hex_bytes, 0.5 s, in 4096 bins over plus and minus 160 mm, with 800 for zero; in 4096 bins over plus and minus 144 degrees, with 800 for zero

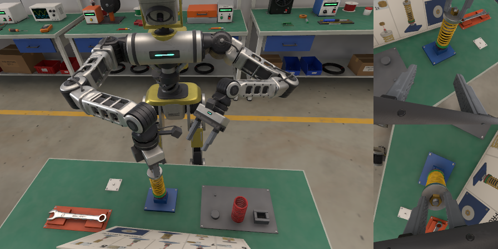R -127 547 402, 0 100 1, 50 1 -86, 27. L 10 546 508, -52 69 -51, -70 0 72, 62. Base. Camera 740, -3 67 74, 100 5 0

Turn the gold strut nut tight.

8067FF8018007FA4D4C0F800800800800800800702800800800
